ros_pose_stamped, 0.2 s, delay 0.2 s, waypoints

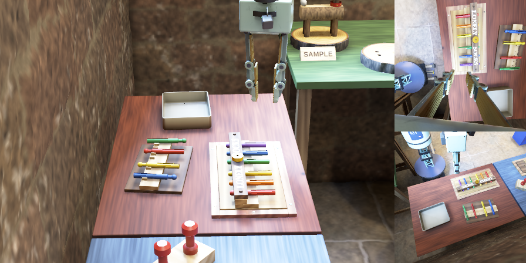R 800 216 176, -2 -1 -100, 98 -22 -1, 40. Camera 957 1704 837, 1 -89 -46, -100 0 -2
pose: {position: {x: 0.7995, y: 0.2155, z: 0.1758}, orientation: {x: 0.780, y: 0.626, z: -0.010, w: 0.000}}
gripper: {position: 0.0398}

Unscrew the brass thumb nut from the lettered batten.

pose: {position: {x: 0.8496, y: 0.3055, z: 0.1558}, orientation: {x: 0.905, y: 0.426, z: 0.000, w: -0.002}}
